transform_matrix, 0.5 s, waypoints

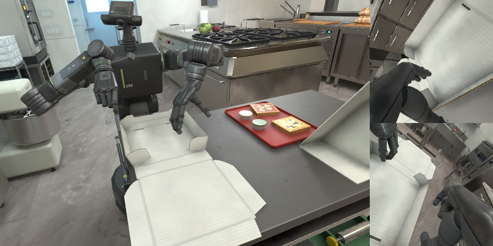R 542 -139 966, 14 -1 -99, 99 -6 14, 39, tips 15 10 115, 15 84 116, 6 44 74, -10 40 66, -22 39 60. L 676 91 931, 26 25 -93, -7 97 24, 96, tips 15 12 123, 21 -104 125, 4 -106 125, -12 -107 121, -28 -104 102. Base. Camera 1316 -151 1279, -84 28 -46, 35 94 -6
right matrix: 0.059 0.988 0.144 0.542 0.998 -0.058 -0.008 -0.139 0.001 0.144 -0.990 0.966; gripper: 0.039; thumb: 0.015 0.010 0.115; index: 0.015 0.084 0.116; middle: 0.006 0.044 0.074; ring: -0.010 0.040 0.066; little: -0.022 0.039 0.060
left matrix: -0.962 -0.073 0.262 0.676 -0.006 0.968 0.252 0.091 -0.272 0.241 -0.932 0.931; gripper: 0.096; thumb: 0.015 0.012 0.123; index: 0.021 -0.104 0.125; middle: 0.004 -0.106 0.125; ring: -0.012 -0.107 0.121; little: -0.028 -0.104 0.102
base: 0.000 0.000 0.000

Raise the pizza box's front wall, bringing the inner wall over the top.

right matrix: 0.390 0.894 0.221 0.444 0.921 -0.377 -0.101 -0.117 -0.007 0.243 -0.970 0.946; little: -0.021 0.039 0.059
left matrix: -0.962 -0.074 0.261 0.675 -0.007 0.968 0.252 0.092 -0.271 0.240 -0.932 0.870; index: 0.021 -0.106 0.124; ring: -0.013 -0.107 0.121; little: -0.028 -0.104 0.103
